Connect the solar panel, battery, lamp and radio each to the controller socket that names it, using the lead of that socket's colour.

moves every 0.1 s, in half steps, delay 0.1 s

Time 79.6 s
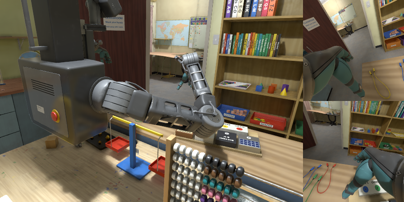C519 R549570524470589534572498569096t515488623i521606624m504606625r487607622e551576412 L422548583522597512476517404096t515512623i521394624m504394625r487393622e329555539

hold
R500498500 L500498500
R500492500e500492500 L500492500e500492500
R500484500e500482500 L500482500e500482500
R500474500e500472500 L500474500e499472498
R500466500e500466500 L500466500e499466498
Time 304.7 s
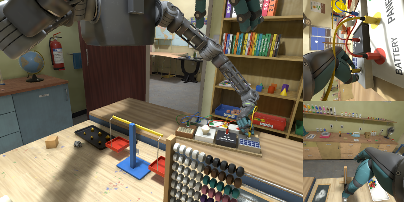C519 R531493343539589522553498415096t515488623i521606624m504606625r487607622e422499364 L627616469524570433593504537011t515471624i515434626m507457571r490460565e584519536

L500476500m500500502
L500484500m500500502
L500492500m500499502
hold
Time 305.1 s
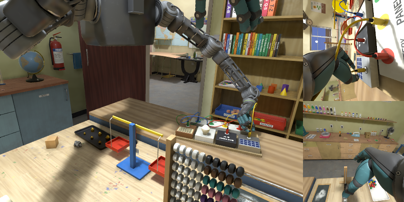C519 R531493343539589522553498415096t515488623i521606624m504606625r487607622e422499364 L627612469524570433593504537010t515471624i515434626m506457573r490460566e585515541

hold
L499500503t500496501i501506500
L497500504
Lt500496500i501506500
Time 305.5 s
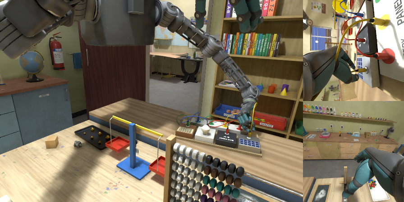C519 R531493343539589522553498415096t515488623i521606624m504606625r487607622e422499364 L627611469524570433593504537008t515470625i515437626m507456574r490460566e585515541

Lt500494500i500506500
Lt500494500i500506500
Lt500495500i501506500
Lt500494500i501507499
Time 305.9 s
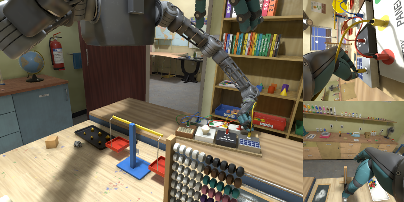C519 R531493343539589522553498415096t515488623i521606624m504606625r487607622e422499364 L627611469524570433593504537000t515463625i516444626m507456574r490460566e585514541

Li500502499
Lt501493498i501508498m500500499
Lt501488496i502513496m500500497r500500497
Lt502486494i503517494
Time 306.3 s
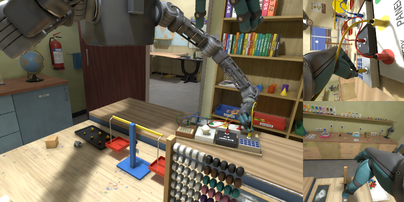C519 R531493343539589522553498415096t515488623i521606624m504606625r487607622e422499364 L627611469524570433593504537000t514462625i516445627m507456574r490460566e585514541

Lt502485495m500500497r500500497
L500502500m500500497r500500497
L500504500m500500497r500500497
L498506501m500500497r500500497
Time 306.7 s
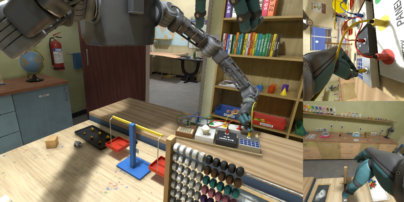C519 R531493343539589522553498415096t515488623i521606624m504606625r487607622e422499364 L627611469524570433593504537000t515461625i516446626m507456570r490460562e585514541

L498510501
L496512502m500500497r500499497
L496514502
L496518504m500500497r500499498
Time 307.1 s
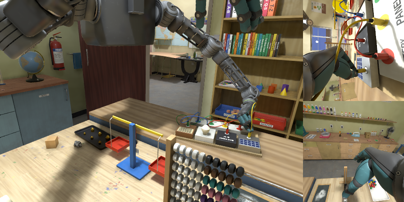C519 R532493343539589522553498415096t515488623i521606624m504606625r487607622e422499364 L627612469524570432593504537000t514461625i516446626m507456566r490459558e585515541

L496518504
L493520504m500499498r500499498
L493520504
L495518503
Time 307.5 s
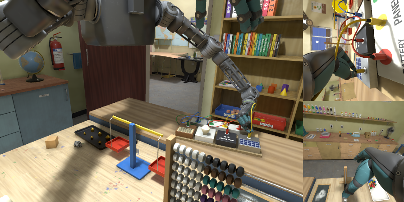C519 R532493343539589522553498415096t515488623i521606624m504606625r487607622e422499364 L627613469524569432593504537000t511460624i516445626m507455564r490458556e585516540

L497512504
L497512504
hold
hold
